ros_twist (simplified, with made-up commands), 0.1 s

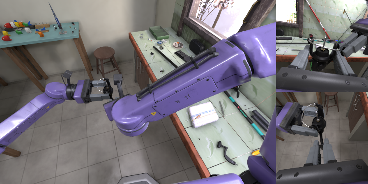R 416 37 259, 70 26 -66, 34 -94 0, 13. L 487 69 255, -6 -100 -1, -100 6 -1, 62. Base. Head -9 50. Camera 126 -11 657, 63 -10 -77, -15 -99 0

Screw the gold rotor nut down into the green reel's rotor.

right_twist: {linear: {x: 0.002, y: -0.006, z: -0.001}, angular: {x: 0.00, y: 0.00, z: 0.00}}
right_gripper: {position: 0.012}
left_twist: {linear: {x: 0.004, y: -0.003, z: -0.001}, angular: {x: -0.01, y: 0.01, z: -0.04}}
left_gripper: {position: 0.052}
cmd_vel: {linear: {x: 0.000, y: 0.000}, angular: {z: -0.45}}
head: {pan: 0.00, tilt: 0.00}
